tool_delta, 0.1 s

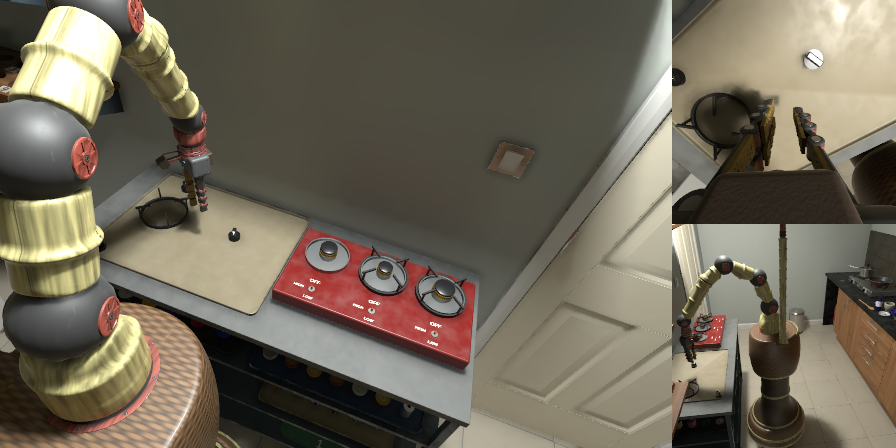R -293 772 862, 1 100 0, 64 0 -77, 26. Base. Camera 912, 10 68 73, 99 -14 0

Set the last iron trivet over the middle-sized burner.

R466452505501500510500 B500500500
